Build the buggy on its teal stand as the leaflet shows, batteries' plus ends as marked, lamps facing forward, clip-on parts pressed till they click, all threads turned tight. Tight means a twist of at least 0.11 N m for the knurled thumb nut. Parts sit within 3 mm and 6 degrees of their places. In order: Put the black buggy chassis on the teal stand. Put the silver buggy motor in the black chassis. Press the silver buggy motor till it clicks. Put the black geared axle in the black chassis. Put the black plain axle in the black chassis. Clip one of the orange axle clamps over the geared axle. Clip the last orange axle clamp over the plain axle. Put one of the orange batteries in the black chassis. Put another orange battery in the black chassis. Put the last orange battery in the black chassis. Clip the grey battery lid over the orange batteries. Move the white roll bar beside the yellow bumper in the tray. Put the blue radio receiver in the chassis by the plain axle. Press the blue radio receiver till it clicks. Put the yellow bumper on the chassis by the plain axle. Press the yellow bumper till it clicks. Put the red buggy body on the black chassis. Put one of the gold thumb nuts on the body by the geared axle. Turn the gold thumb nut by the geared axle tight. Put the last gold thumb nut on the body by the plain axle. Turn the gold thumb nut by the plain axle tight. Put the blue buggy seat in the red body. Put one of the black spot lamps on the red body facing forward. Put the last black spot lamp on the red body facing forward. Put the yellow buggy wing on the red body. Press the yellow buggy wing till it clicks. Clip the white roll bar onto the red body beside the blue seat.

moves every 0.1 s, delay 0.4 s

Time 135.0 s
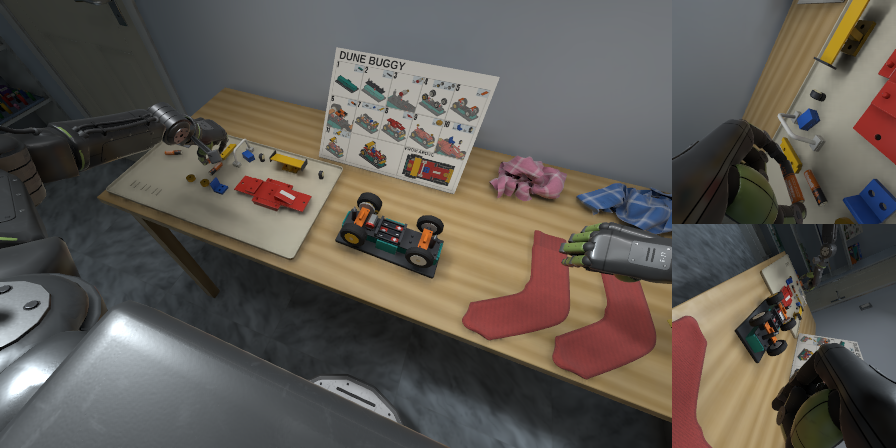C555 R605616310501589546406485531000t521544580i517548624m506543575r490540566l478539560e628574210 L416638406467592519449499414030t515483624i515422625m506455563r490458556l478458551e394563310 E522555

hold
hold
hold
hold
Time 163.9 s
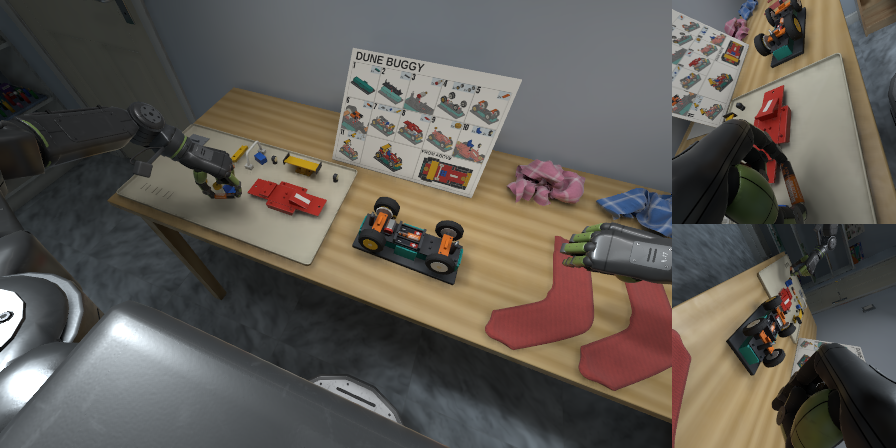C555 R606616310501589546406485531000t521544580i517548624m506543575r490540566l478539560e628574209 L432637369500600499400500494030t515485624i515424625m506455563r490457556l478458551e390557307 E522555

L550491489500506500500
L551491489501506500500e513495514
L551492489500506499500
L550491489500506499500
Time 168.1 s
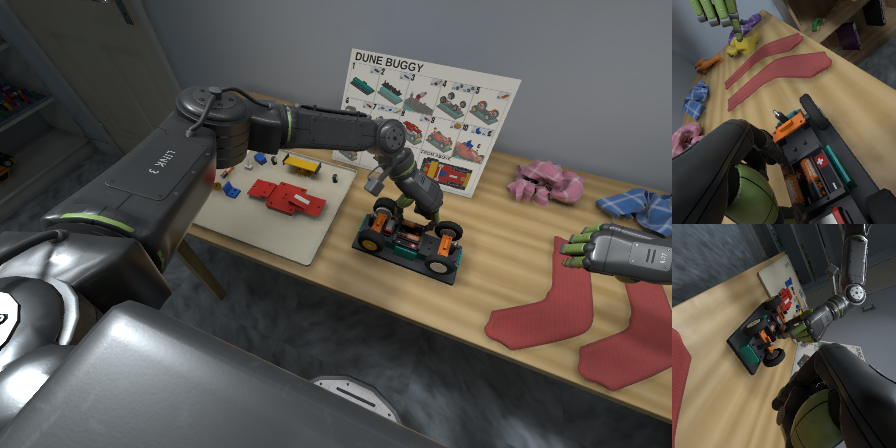C555 R605616310501589546406485531000t521544580i517548624m506543575r490540566l478539560e628574209 L545637345501600499409501541030t515485624i515424625m506455563r490457556l478458551e458563333 E522555

L499500500498499500500
L499502499498499500500
L499504499
L498503500
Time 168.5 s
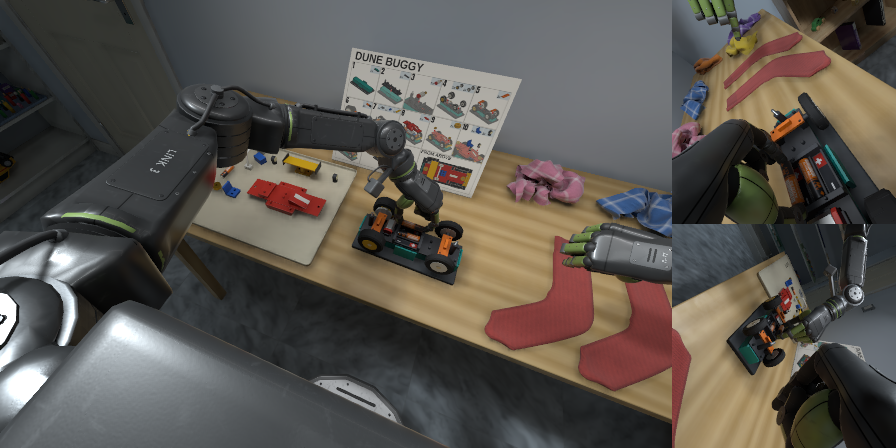C555 R605616310501589546406485531000t521544580i517548624m506543575r490540566l478539560e628574209 L546637345501600499409501541030t515485624i515424625m506455563r490457556l478458551e458563334 E522555

L497502500
hold
Lt500494500i500507499
Lt500498500i500503500
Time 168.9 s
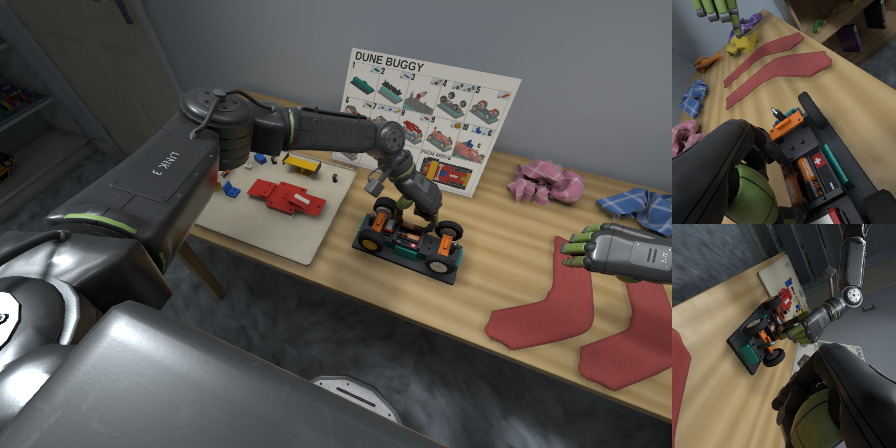C555 R605616310501589546406485531000t521544580i517548624m506543575r490540566l478539560e628574209 L546638345501600497408502540030t515485624i515424625m506455563r490457556l478458551e458564333 E522555

Lt500501500i500499500
Lt500504500i500497500
Lt500506500i500495500
hold
Lt500506500
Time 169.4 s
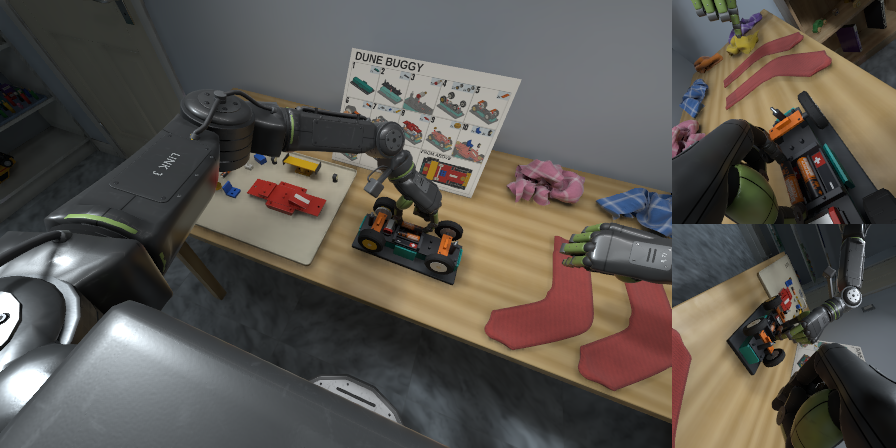C555 R605616310501589546406485531000t521544580i517548624m506543575r490540566l478539560e628574209 L546638345501600497408502540030t515484624i515423625m506455563r490457556l478458551e458564334 E522555

Lt500507500
Lt500507500
Lt500507500
Lt500507500
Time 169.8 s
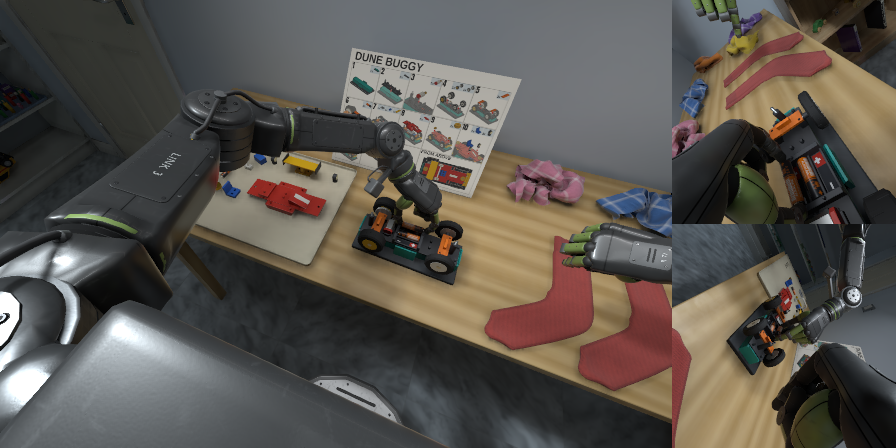C555 R605616310501589546406485531000t521544580i517548624m506543575r490540566l478539560e627574209 L546638345501600497408502540034t515486624i515418625m506455563r490457556l478458551e458564333 E522555

hold
Lt500507501
Lt500508501
L497500500
L496496500t500508500
L496492500
L497490501t500508499
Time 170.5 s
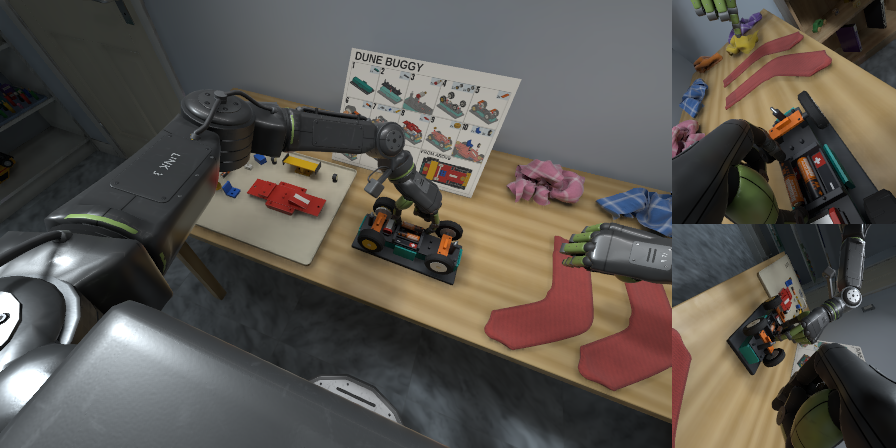C555 R605616310501589546406485531000t521544580i517548624m506543575r490540566l478539560e627574209 L546638345501600497408502540037t515488624i515418625m506455563r490457556l478458551e458564333 E522555

L498490500500498500500t500499500i500505500m500501511r500503510l501503509
L499493499500493500500
L499496499500487500500t500494500i500505500r500502509
L499498500500483500500t500495500i500505500e494486502
